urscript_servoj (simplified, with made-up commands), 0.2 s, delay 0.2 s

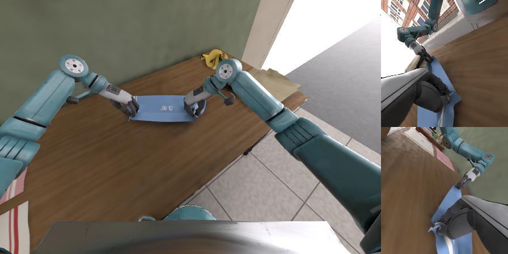R joints 66 15 -49 82 74 -81 -41, 533 -14 860, 2 1 -100, 1 100 1, 0, tips 14 36 125, 21 49 125, 4 52 127. L joints 61 43 -38 79 93 -90 -69, 536 260 861, 2 -2 -100, 2 100 -2, 0, tips 18 -45 122, 22 -60 126, 4 -55 125. Torso joints 235. Base. Head 0 55. Camera 170 0 1278, 57 0 -82, 0 -100 0
right: servoj([1.1454, 0.2681, -0.8485, 1.4302, 1.2837, -1.4092, -0.7160])
right: rq_move(255)
right: set_thumb([0.014, 0.036, 0.125])
right: set_index([0.021, 0.049, 0.125])
right: set_middle([0.004, 0.052, 0.127])
left: servoj([1.0676, 0.7439, -0.6547, 1.3750, 1.6169, -1.5707, -1.1969])
left: rq_move(255)
left: set_thumb([0.018, -0.045, 0.122])
left: set_index([0.022, -0.060, 0.126])
left: set_middle([0.004, -0.055, 0.125])
set_torso([0.235])
set_base([0.000, 0.000, 0.0000])
set_head([-0.0013, 0.9596])

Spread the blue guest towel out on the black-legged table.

right: servoj([1.2186, 0.2647, -0.8047, 1.4128, 1.2995, -1.4090, -0.7684])
right: set_thumb([0.020, 0.078, 0.103])
right: set_index([0.018, 0.025, 0.111])
right: set_middle([0.005, 0.035, 0.118])
left: servoj([1.1523, 0.7212, -0.6155, 1.3254, 1.6331, -1.5892, -1.2456])
left: set_thumb([0.020, -0.073, 0.105])
left: set_index([0.019, -0.033, 0.113])
left: set_middle([0.005, -0.043, 0.119])
